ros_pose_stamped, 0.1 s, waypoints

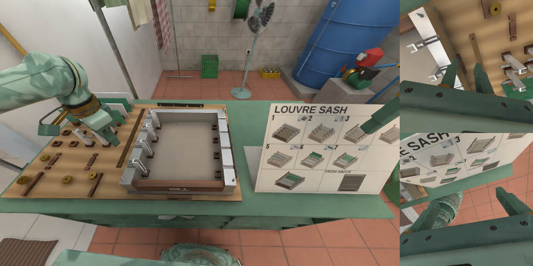R 401 -363 1058, -1 -1 -100, -1 -100 1, 110. L 428 313 906, -1 -2 -100, 46 89 -2, 32. Base. Head 5 50. Camera 197 7 1246, 64 6 -77, 9 -100 0
right_pose: {position: {x: 0.4012, y: -0.3634, z: 1.0583}, orientation: {x: 1.000, y: -0.003, z: -0.003, w: 0.003}}
right_gripper: {position: 0.1100}
left_pose: {position: {x: 0.4284, y: 0.3134, z: 0.9055}, orientation: {x: -0.239, y: -0.971, z: 0.009, w: 0.003}}
left_gripper: {position: 0.0316}
base: {forward: 0.0000, left: 0.0000, turn_left: 0.000}
head: {pan: 0.094, tilt: 0.871}

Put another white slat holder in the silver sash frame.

right_pose: {position: {x: 0.4016, y: -0.3638, z: 1.0580}, orientation: {x: 1.000, y: 0.000, z: 0.000, w: 0.000}}
left_pose: {position: {x: 0.4685, y: 0.3796, z: 0.9029}, orientation: {x: 0.121, y: -0.993, z: 0.004, w: 0.001}}
base: {forward: 0.0002, left: -0.0002, turn_left: 0.000}
